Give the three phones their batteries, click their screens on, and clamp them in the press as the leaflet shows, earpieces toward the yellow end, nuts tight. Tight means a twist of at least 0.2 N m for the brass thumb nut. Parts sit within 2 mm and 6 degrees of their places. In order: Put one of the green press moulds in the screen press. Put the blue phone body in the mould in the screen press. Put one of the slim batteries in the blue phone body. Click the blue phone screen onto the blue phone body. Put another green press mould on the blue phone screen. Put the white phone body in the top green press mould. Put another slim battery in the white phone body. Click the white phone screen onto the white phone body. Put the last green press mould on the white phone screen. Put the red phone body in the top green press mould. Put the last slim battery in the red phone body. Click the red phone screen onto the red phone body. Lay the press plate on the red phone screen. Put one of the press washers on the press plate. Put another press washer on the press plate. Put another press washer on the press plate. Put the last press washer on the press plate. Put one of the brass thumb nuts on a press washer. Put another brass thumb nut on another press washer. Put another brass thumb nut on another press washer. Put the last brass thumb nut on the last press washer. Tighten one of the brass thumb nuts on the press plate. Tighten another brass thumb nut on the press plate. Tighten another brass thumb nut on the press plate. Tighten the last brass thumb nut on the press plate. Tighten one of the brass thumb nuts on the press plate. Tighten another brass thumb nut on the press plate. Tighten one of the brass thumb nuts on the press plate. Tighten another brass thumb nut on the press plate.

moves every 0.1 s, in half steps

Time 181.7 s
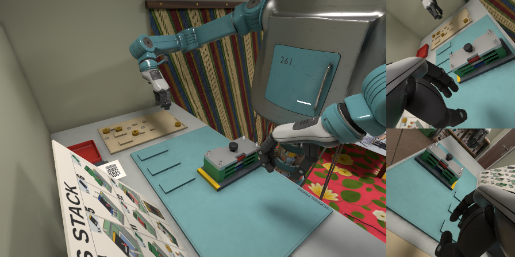C531 R471578418501600500552499414011t517528606i518566608m506543574e497531493 L549571329500600500582500443033t515477625i524429626m507429625e632551307

R402530557501494501500
R410552551501492501500
R431574540501492501500
R452588526503494503500
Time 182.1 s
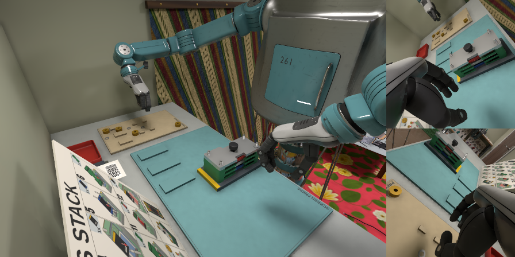C531 R452588428502600499556498417011t517528606i518566608m506543574e494533484 L549571329500600500582500443033t515477625i524429626m507429625e632551307

R475582515503496503500
R490562505
R499534501
R500512500
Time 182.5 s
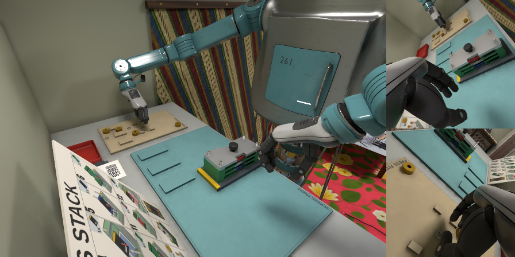C531 R449601430501600500557499418011t517528606i518566608m506543574e494536475 L549571329500600500582500443033t515477625i524429626m507429625e632551307

hold
hold
R499514499
R499526499
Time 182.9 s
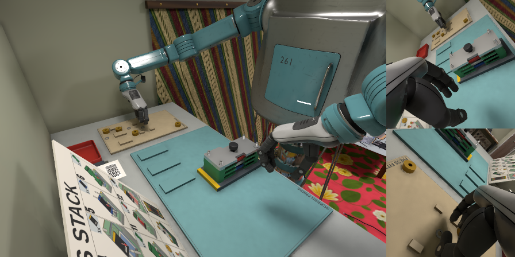C531 R449602431501600500557500418011t517528606i518566608m506543574e494536475 L549571329500600500582500443033t515477625i524429626m507429625e632551307

R499530499
R499528499
R500522497
R500514500
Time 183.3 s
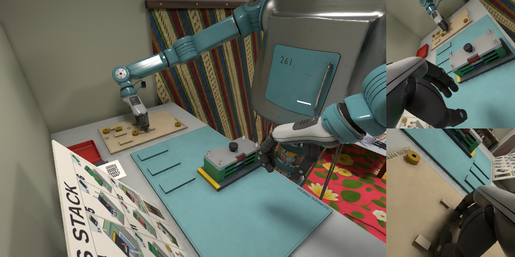C531 R449608430501600500557500418011t517528606i518566608m506543574e494538470 L549571329500600500582500443033t515477625i524429626m507429625e632551307

hold
Ri500501500
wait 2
Rt500505500i500495500
hold
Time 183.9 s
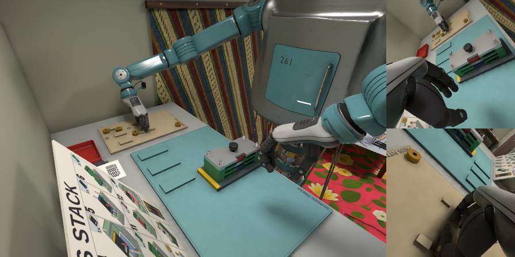C531 R449608430501600500557500418010t517529606i518566607m506543574e494538469 L549571329500600500582500443033t515477625i524429626m507429625e632551307

hold
Ri500495500
R500502500
Rt500501500i500496500
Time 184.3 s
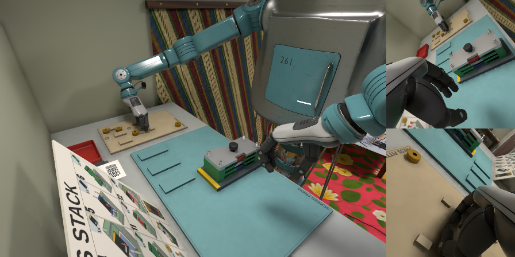C531 R449608430501600500557500418003t517533606i518560608m506543574e494538469 L549571329500600500582500443033t515477625i524429626m507429625e632551307

Rt500502500i500495500
Rt501500500i500498500
Rt500500499
Rt501502498i501497498m500500497
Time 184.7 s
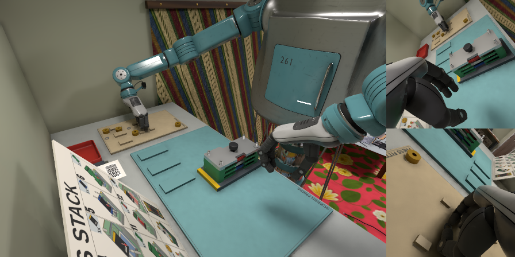C531 R449608430501600500557500418003t518533607i518559608m506543574e494538469 L549571329500600500582500443033t515477625i524429626m507429625e632551307

hold
Rt500504499i501496499m500500497
Rm500500497
Rm500500497
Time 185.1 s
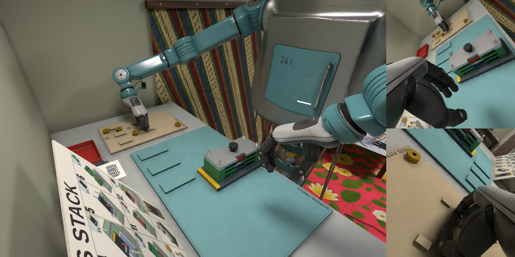C531 R449608430501600500557500418002t518533606i519559608m507543570e494538469 L549571329500600500582500443033t515477625i524429626m507429625e632551307

Rm500500497
hold
Ri500496498m500500497
hold
hold
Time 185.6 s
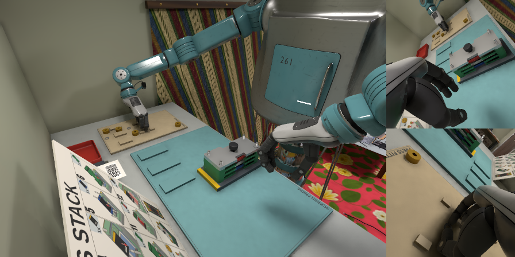C531 R449608430501600500557500418002t518533607i518559608m507543566e494538469 L549571329500600500582500443033t515477625i524429626m507429625e632551307

R499486501m500501499
R500466500
R504436496499506501500
R511412488499512501500t500503498i500497498
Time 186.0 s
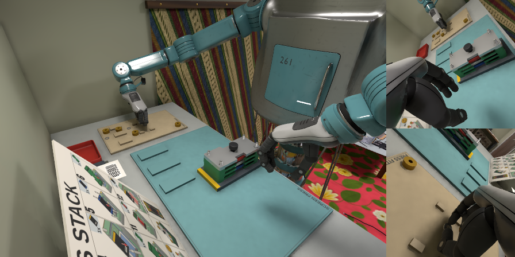C531 R449601430500600500556500417003t518533607i518558608m507544565e494537476 L548571329500600500582500443033t515477625i524429626m507429625e632551307

R524402473500514500500i500497499m500500501
R538404456499516499500
R555424436499518499500e506484538
R568446422499518499500t500504498i501496498e504492522
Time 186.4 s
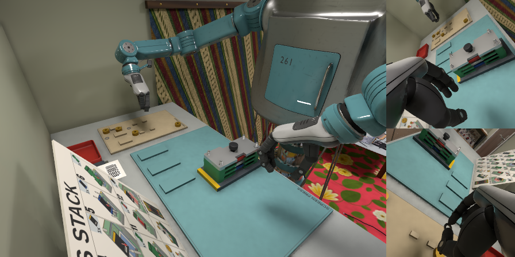C531 R456582421499600500545501411003t518533606i518559608m507544566e495533488 L549571329500600500582500443033t515477625i524429626m507429625e632551307

R577470413499516499500m500500499e503504506
R579488410500516497500
R581496408499518499500
R581498408499518499500
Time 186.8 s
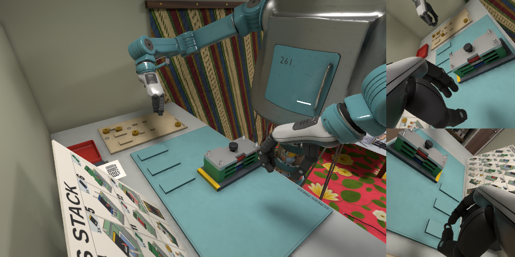C531 R473578403500600501534501406003t518533606i518559608m507544565e496535486 L549571329500600500582500443033t515477625i524429626m507429625e631552307

R581500408499518499500
R579500407499518499500
R579500407499518499500
R579500410499516499500
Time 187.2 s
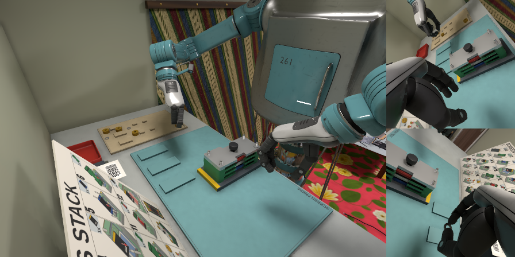C531 R491578384500600501521501402003t518533606i518559608m507544565e496540475 L549571329500600500582500443033t515477625i524429626m507429625e631551307

R579500410497516500500
R579500410497518500500
R579500410500518500500
R578502411500518500500
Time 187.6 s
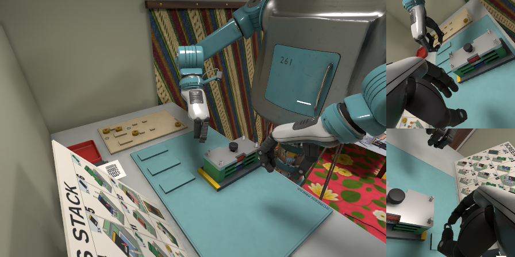C531 R508578365501600500509500400003t518533606i518559608m507544565e498546458 L549571329500600500582500443033t515477625i524429626m507429625e631551307

R564518426500516500500
R547532448497512500500
R526536472
R509532490500502500500
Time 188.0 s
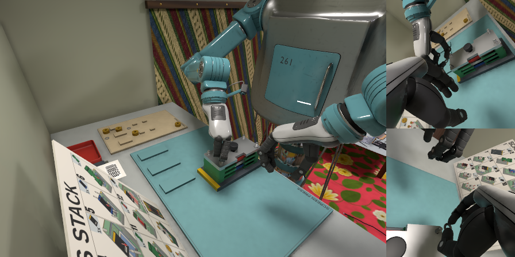C531 R519583353501600500500500400003t518533606i518559608m507544565e504550446 L549571329500600500582500443033t515477625i524429626m507429625e631551307

R501518499
hold
hold
hold
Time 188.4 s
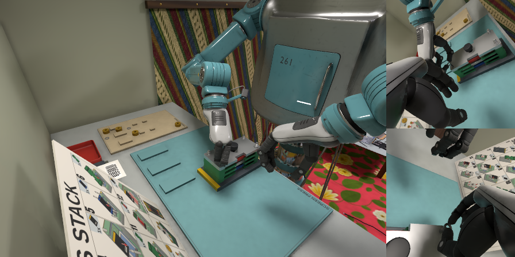C531 R519585353501600500500500400003t518533606i518559608m507544565e505551446 L549571329500600500582500443033t515477625i524429626m507429625e632552307

R501502501494500500500
R501504501492500500500
R501506501
R500508500
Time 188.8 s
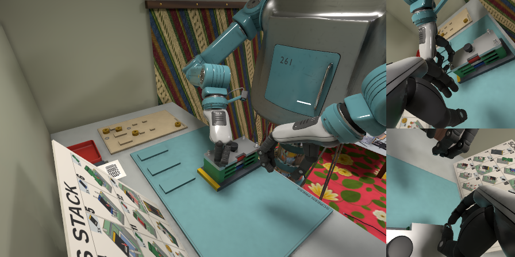C531 R519586353500600496500496400003t518533606i518559608m507544565e505552448 L549571329500600500582500443033t515477625i524429626m507429625e632552307

R499512499
R500516500
R500514500
R500512500t500503499
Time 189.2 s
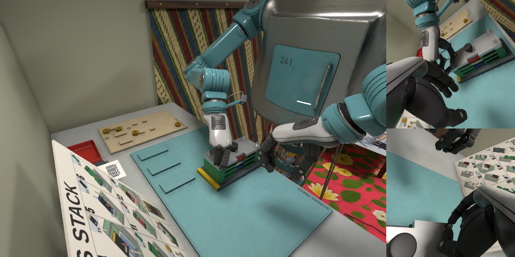C531 R519589353500600496500496400003t518533606i518559608m507544565e506553449 L549571329500600500582500443033t515477625i524429626m507429625e632552307

Rt500501500i500499500
Rt500499500i500501500
R500500500t500498500i500502500
Rt500497500i500503500
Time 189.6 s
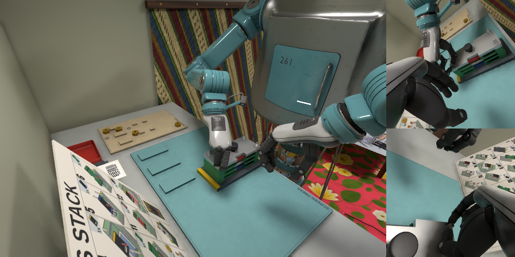C531 R519590353500600496500496400005t518532606i518560608m507544565e506554449 L549571329500600500582500443033t515477625i524429626m507429625e632552307

Rt500499500i499503500m500499504
Rt500499500i499503500m500500506
R500498500t500498500i499504500m500499507
R500492500m500500505
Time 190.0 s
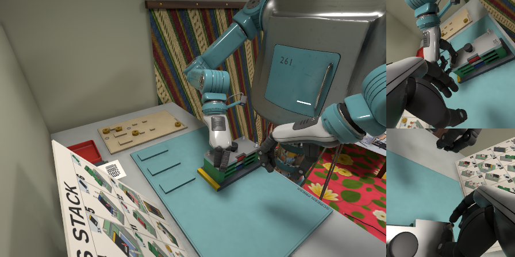C531 R519590353500600496500496400008t518530606i517564608m507543571e506554449 L549571329500600500582500443033t515477625i524429626m507429625e632552307

R499472501t500497500i500503499m500500504
R493452507500504500500e482478499
R467446530501524499500
R439452555501544499500
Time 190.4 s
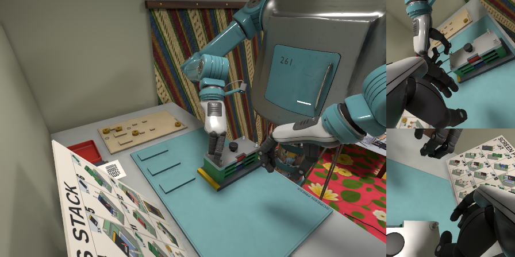C531 R514580357500600496488496401012t518528606i518566607m507543574e503550450 L549571329500600500582500443033t515477625i524429626m507429625e632552307

R420472576503556500500
R409490585501558501500
R404500588501560501500
R405502589501560499500
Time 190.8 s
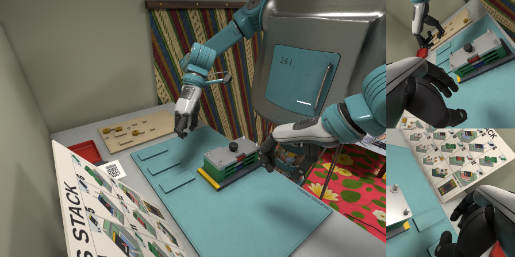C531 R495578374499600497448497415012t518528606i518566607m507543574e501550465 L549571329500600500582500443033t515477625i524429626m507429625e632552307

R405500589501560499500
R404500588503560500500e498484555
R404500588503560500500
R404502588503560500500
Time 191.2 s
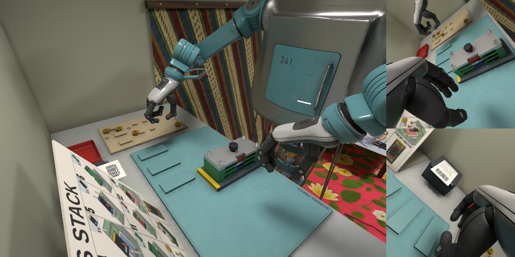C531 R474578393499600498416499445012t518528606i518566607m507543574e501547477 L549571329500600500582500443033t515477625i524429626m507429625e632551307

R405502589503558500500
R405500589501558501500
R405502589500560500500
R405508587500560500500e495486512
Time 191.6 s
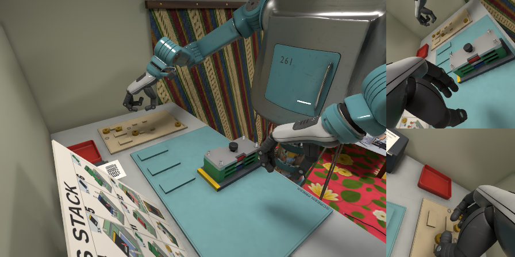C531 R453578412500600499401499486012t518528606i518566607m507543574e501545484 L549571329500600500582500443033t515477625i524429626m507429625e632551307

R408524584503560500500
R415542579503560500500
R431570564500558500500 L500500500
R450590546500552500500
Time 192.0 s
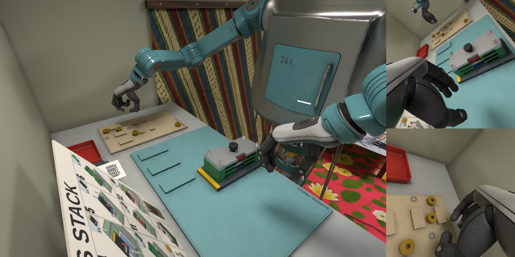C531 R437589427501600499404501529012t518528606i518566607m507543574e501546482 L549571329500600500582500443033t515477625i524429626m507429625e632551307

R473586524501536501500
R490568508501520501500
R499538499
R501514499
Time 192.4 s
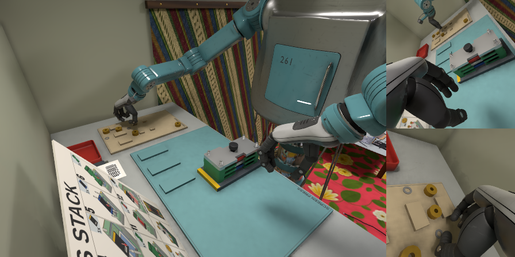C531 R434601429500600500409500542012t518528606i518566607m507543574e503550476 L549571329500600500582500443033t515477625i524429626m507429625e632551307

hold
hold
R500512500
R501526499
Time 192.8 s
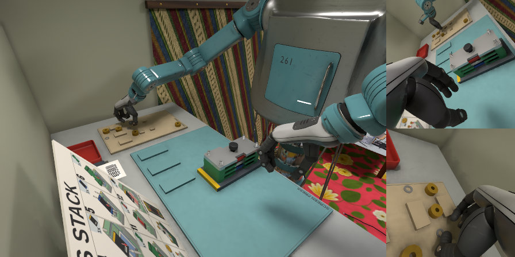C531 R434603429500600500409500542012t518528606i518566607m507543574e503550477 L549571329500600500582500443033t515477625i524429626m507429625e632551307

R501530499
R500526500
R500520500
R500514500
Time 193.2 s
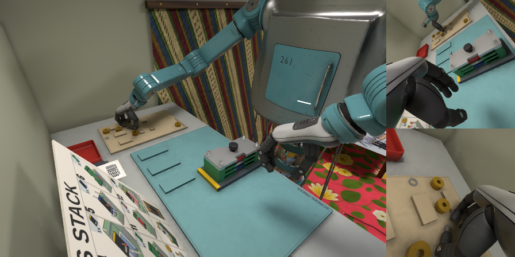C531 R434607429500600500409500542012t518528606i518566607m507543574e504552475 L549571329500600500582500443033t515477625i524429626m507429625e632551307

R501508499
Ri500500501
hold
hold
Rt500505500i501495501
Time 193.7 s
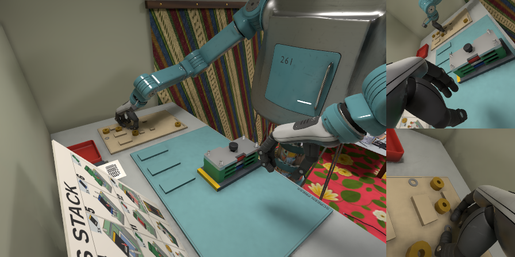C531 R434607429499600500409499542012t518528606i517566608m507543574e504552475 L549571329500600500582500443033t515477625i524429626m507429625e632551307

R500506500
R501504499i501495500
R504504498500500497500i501494499
Rt500501500i501494499
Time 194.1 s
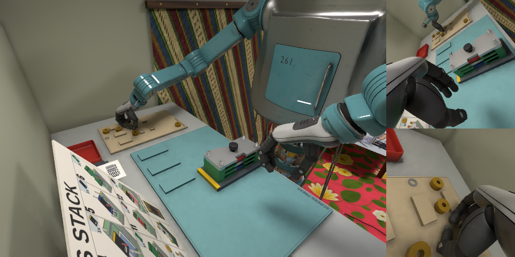C531 R434607429499600500409499542004t518533606i518561608m507543574e504552475 L549571329500600500582500443033t515477625i524429626m507429625e632551307

Rt500501500i500495500
Rt500502500i500495500
Rt500503500i500495500
Rt500503500i501495500
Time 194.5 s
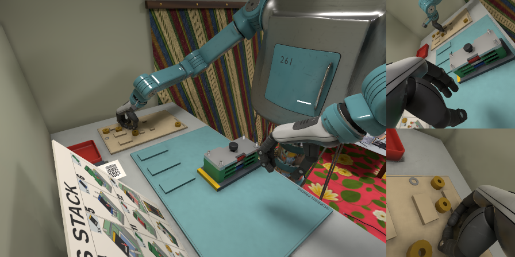C531 R434608429500600500409500542000t518535607i519555608m507543574e504552475 L549571329500600500582500443033t515477625i524429626m507429625e632551307

Rt500503500i501496500
R500502500t500503500i500501500
Rt500503500
Rt500504500
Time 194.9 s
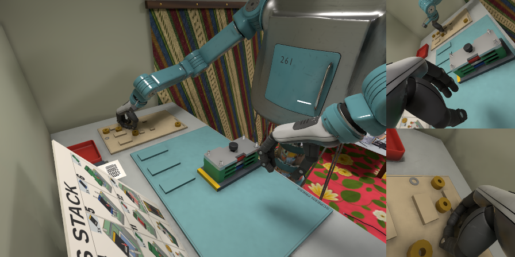C531 R434608429500600500409500542000t518539606i519554608m507544574e504552475 L549571329500600500582500443033t515477625i524429626m507429625e632551307

R499502501t500504500
Rt500500499i500499500
Rt500501499i500497499m500500498
Rt500502498i500496498m500500497
R500502500m500500497
Rt500501500i500498500m500500497
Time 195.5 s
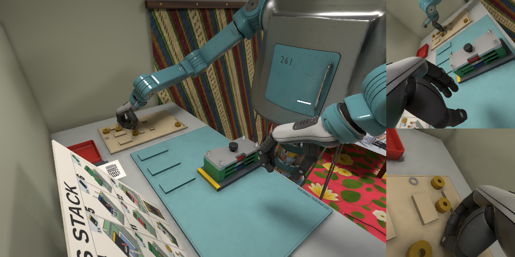C531 R434608429500600500409500542000t518541605i519552607m507544571e504552475 L549571329500600500582500443033t515477625i524429626m507429625e632551307

R500502500i500499500m500500497
R500504500m500500497
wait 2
Rt500502499
Ri500498499m500500499
R500502500t501502499m500501498
hold
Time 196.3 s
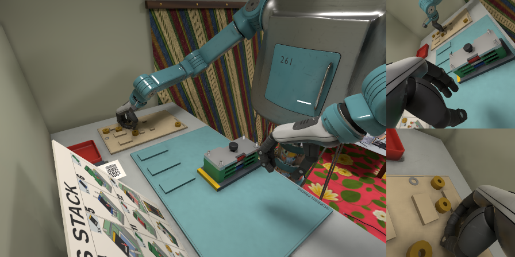C531 R434608429500600500409500542000t518541605i519552607m507544566e504552475 L549571329500600500582500443033t515477625i524429626m507429625e632551307

R501504499m500500498
hold
Rt500502499
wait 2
Rt500501500i500499500
R501502501t500495501i499505501m500500502
Rt500490500i499511501m499500508
Rt500488502i498513501
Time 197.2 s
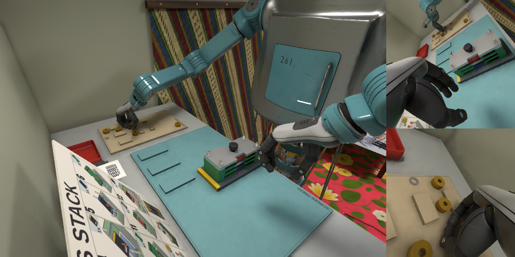C531 R434608429500600500409500542000t518537605i519556607m507544568e504552475 L549571329500600500582500443033t515477625i524429626m507429625e632551307

Rt500489502i499512501
Rt500491503i499510501m500500502
Rt500495500i499508501m500500502
Rt500498499i499507501
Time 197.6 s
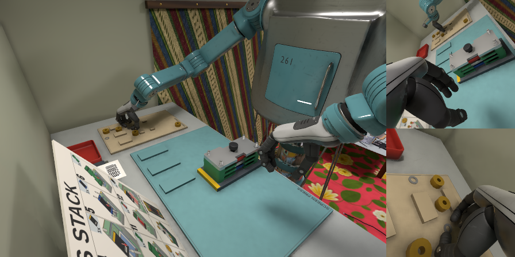C531 R435608429500600500409500542013t518526607i518566607m506544574e504552475 L549571329500600500582500443033t515477625i524429626m507429625e632551307

Rt500500499
Rt500502499i500501501m500500499
R496498499t500504499i500497500m500500497
R497490497t500504499
